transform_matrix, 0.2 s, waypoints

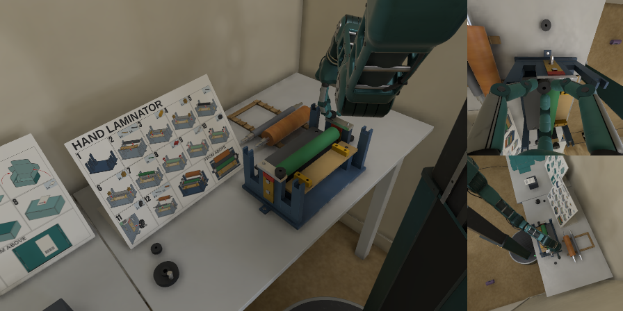R -10 -480 159, -3 15 -99, -21 97 15, 23, tips 0 -23 152, 17 10 151, -15 9 150. Base. Camera 253 296 695, 3 -75 -66, -100 2 -7
matrix: -0.977 -0.211 -0.031 -0.010 -0.213 0.965 0.151 -0.480 -0.002 0.154 -0.988 0.159; gripper: 0.023; thumb: 0.000 -0.023 0.152; index: 0.017 0.010 0.151; middle: -0.015 0.009 0.150
base: 0.000 0.000 0.000

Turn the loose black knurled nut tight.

matrix: -0.775 -0.625 -0.097 -0.012 -0.632 0.765 0.120 -0.479 -0.001 0.154 -0.988 0.159; gripper: 0.027; thumb: 0.000 -0.024 0.151; index: 0.019 0.011 0.151; middle: -0.016 0.010 0.150
